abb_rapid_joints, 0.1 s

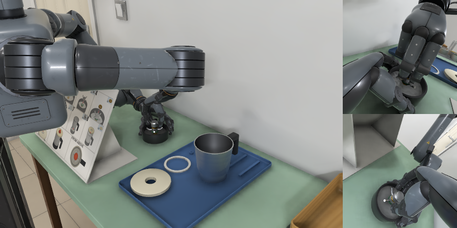R joints 81 27 -91 96 109 -43 -47, 418 139 65, 0 -1 -100, -47 88 -1, 33, tips 17 22 123, 26 72 124, 6 72 124, -13 41 61. L joints 47 77 -105 106 38 32 76, 423 153 21, -27 -79 -55, -92 38 -9, 94, tips 17 9 123, 29 -103 124, 6 -99 126, -14 -43 56. Torso joints 677. Base. Camera 140 -845 618, 29 84 -45, 94 -35 -4
T_ROB_R: MoveAbsJ [80.9,27.0,-90.6,96.2,109.4,-42.8,-47.1], vmax, fine, tool0;
T_ROB_R: g_MoveTo 33.0;
T_ROB_R: Set_thumb [17.3,22.4,123.1];
T_ROB_R: Set_index [25.8,72.1,124.3];
T_ROB_R: Set_middle [5.6,71.6,124.2];
T_ROB_R: Set_ring [-13.3,40.8,60.5];
T_ROB_L: MoveAbsJ [47.0,76.7,-104.7,106.4,38.2,32.3,76.1], vmax, fine, tool0;
T_ROB_L: g_MoveTo 93.9;
T_ROB_L: Set_thumb [16.6,9.2,122.9];
T_ROB_L: Set_index [28.8,-103.3,123.9];
T_ROB_L: Set_middle [5.6,-99.1,126.0];
T_ROB_L: Set_ring [-13.6,-43.0,56.3];
Set_torso [676.8];
Set_base [0.0,0.0,0.0];

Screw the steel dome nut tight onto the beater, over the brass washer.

T_ROB_R: MoveAbsJ [77.8,19.0,-83.4,83.0,116.1,-63.5,-73.7], vmax, fine, tool0;
T_ROB_R: g_MoveTo 35.3;
T_ROB_R: Set_thumb [17.3,20.1,123.0];
T_ROB_R: Set_index [25.4,72.0,124.3];
T_ROB_R: Set_middle [5.6,71.9,124.2];
T_ROB_R: Set_ring [-13.3,40.4,65.9];
T_ROB_L: MoveAbsJ [47.1,76.8,-104.7,106.4,38.2,32.3,76.3], vmax, fine, tool0;
T_ROB_L: g_MoveTo 79.0;
T_ROB_L: Set_thumb [17.7,-7.1,126.0];
T_ROB_L: Set_index [28.9,-94.7,126.9];
T_ROB_L: Set_middle [4.6,-92.9,126.5];
T_ROB_L: Set_ring [-13.4,-42.6,56.7];
Set_base [0.1,0.0,0.0];
